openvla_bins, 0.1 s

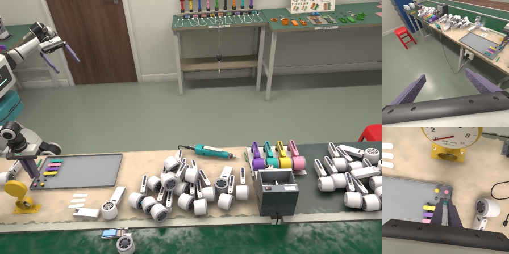R -709 218 1352, 6 79 61, -100 5 4, 13. L -692 -345 1674, 63 77 9, -56 53 -63, 128. Base. Camera 1752, -6 -79 -61

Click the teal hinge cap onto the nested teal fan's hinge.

127 114 127 128 128 128 20 128 128 128 128 128 128 255 128 128 128
